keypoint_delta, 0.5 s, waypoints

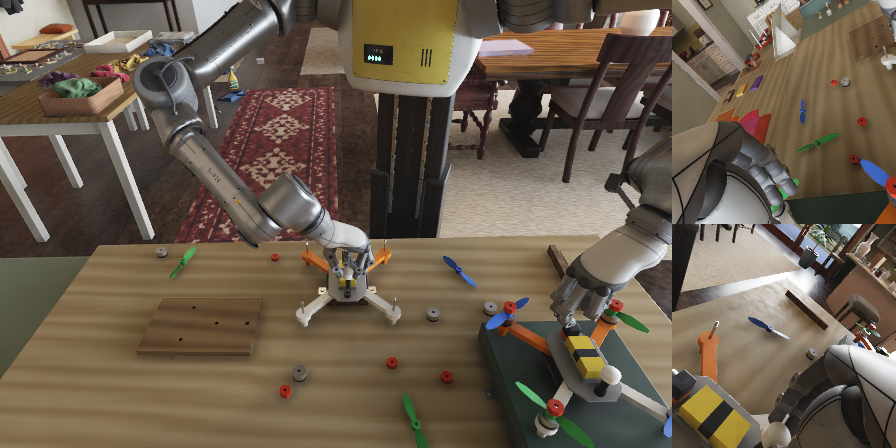R 9 595 636, 0 100 0, 99 0 14, 16, tips 16 34 134, 25 67 135, 7 66 135, -11 46 60. L 360 493 431, 0 100 -1, 88 0 47, 31, tips 15 -27 134, 25 -74 135, 7 -74 135, -11 -44 71. Base. Camera 1532, -2 59 80, 100 3 0

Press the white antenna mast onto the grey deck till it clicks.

R495514498519500505492499501t503529488i497484494m499486494r500500500 L501500500499501499499501499t500501500i500501500m500499500r500500499 B500500500
